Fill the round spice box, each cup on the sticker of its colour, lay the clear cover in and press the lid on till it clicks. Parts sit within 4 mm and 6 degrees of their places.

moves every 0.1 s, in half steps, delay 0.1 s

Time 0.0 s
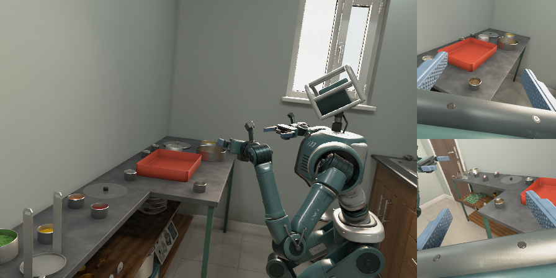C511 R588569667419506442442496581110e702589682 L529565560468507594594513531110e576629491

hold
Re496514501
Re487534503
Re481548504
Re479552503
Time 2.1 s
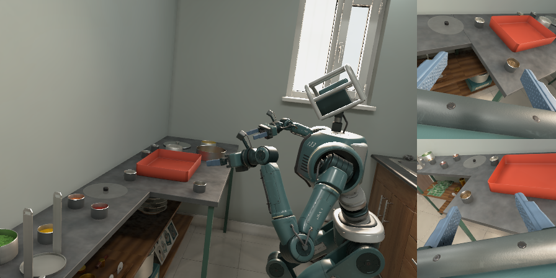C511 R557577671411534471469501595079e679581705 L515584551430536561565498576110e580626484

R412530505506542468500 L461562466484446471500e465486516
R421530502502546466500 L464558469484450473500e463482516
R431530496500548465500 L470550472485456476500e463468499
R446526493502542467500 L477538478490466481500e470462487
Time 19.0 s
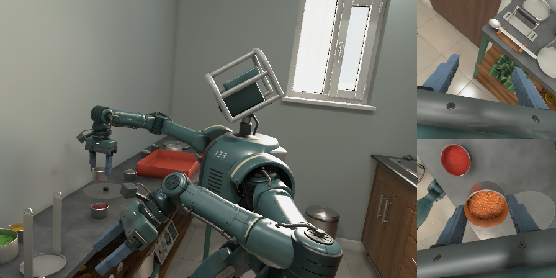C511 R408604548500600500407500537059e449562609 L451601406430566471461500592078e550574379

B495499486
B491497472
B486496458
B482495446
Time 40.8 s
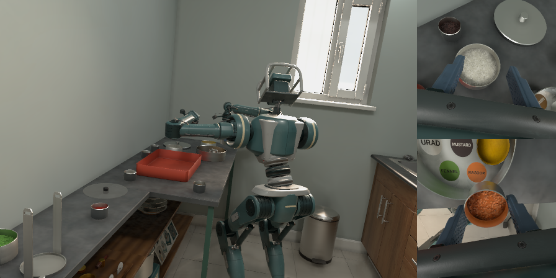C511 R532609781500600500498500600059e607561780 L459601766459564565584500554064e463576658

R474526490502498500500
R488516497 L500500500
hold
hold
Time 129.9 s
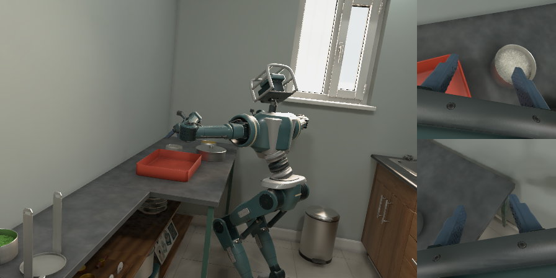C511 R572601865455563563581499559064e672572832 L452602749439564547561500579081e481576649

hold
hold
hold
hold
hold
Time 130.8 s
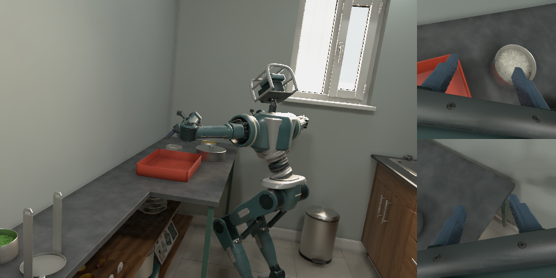C511 R572601865455563563581499559064e672572832 L452602749439564547561500579081e481576649

done
